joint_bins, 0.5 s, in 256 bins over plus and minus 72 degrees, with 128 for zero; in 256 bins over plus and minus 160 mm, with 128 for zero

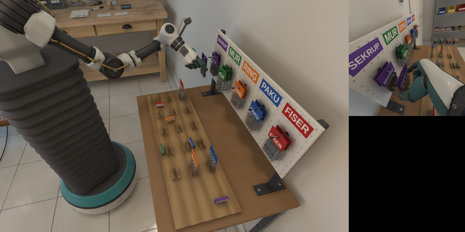R joints 36 6 64 -48 -82 132, 597 -440 234, 62 -35 -70, -50 -87 0, 39, tips 15 10 125, 15 83 126, 6 45 63, -10 42 56, -22 42 51. Torso joints 450. Base. Camera -71 -941 716, 48 51 -71, 72 -69 -1

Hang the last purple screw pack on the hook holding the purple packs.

138 130 110 128 134 132 62 128 128 128 128 128 128 128 128 128 128 128 128 128 128 128 128 128 128 128
